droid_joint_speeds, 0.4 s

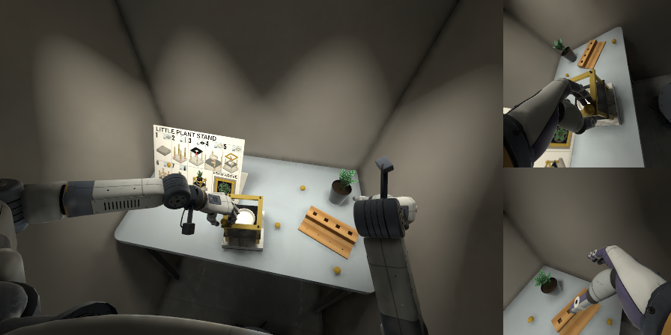R joints 6 13 -17 130 -32 -102 103, 499 -270 1160, 64 6 -76, 9 -100 0, 96, tips 15 -12 123, 21 106 124, 4 106 125, -13 107 122, -28 104 102. L joints 53 60 -88 112 66 -33 -9, 428 168 1009, -1 0 -100, -45 89 1, 30, tips 14 -25 124, 24 -70 126, 7 -70 125, -10 -40 66, -21 -39 59. Torso joints 938. Base. Camera 128 14 1647, 65 13 -75, 19 -98 0

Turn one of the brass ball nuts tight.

[0.00, 0.00, 0.01, -0.01, 0.01, 0.01, 0.01, 0.00, 0.000, 0.000, 0.000, 0.000, 0.000, 0.000, 0.000, 0.000, 0.000, 0.000, 0.000, 0.000, 0.000, 0.000, 0.000, -0.98, -0.21, 0.92, 0.36, -1.75, -0.89, 2.21, 0.69, 0.000, 0.000, 0.000, 0.000, 0.000, 0.000, 0.000, 0.000, 0.000, 0.000, 0.000, 0.000, 0.000, 0.000, 0.000, 0.003, 0.000, 0.000, 0.000]
